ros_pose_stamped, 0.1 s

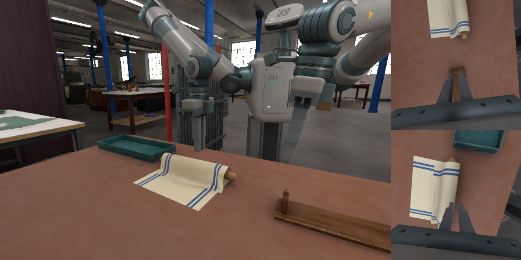R 436 -358 90, 0 0 -100, -91 40 0, 16. L 631 -135 150, -5 -13 -99, -92 40 0, 16. Base. Camera 1059 -285 310, -96 -13 -25, -13 99 -2
right_pose: {position: {x: 0.4359, y: -0.3582, z: 0.0900}, orientation: {x: 0.546, y: -0.838, z: 0.000, w: 0.002}}
right_gripper: {position: 0.0158}
left_pose: {position: {x: 0.6307, y: -0.1347, z: 0.1500}, orientation: {x: 0.547, y: -0.835, z: 0.038, w: 0.058}}
left_gripper: {position: 0.0159}
base: {forward: 0.0000, left: 0.0000, turn_left: 0.000}

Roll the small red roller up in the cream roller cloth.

right_pose: {position: {x: 0.4288, y: -0.3538, z: 0.0789}, orientation: {x: 0.546, y: -0.838, z: 0.000, w: 0.001}}
right_gripper: {position: 0.0338}
left_pose: {position: {x: 0.6304, y: -0.1349, z: 0.1503}, orientation: {x: 0.547, y: -0.834, z: 0.038, w: 0.058}}
base: {forward: 0.0000, left: -0.0001, turn_left: 0.000}
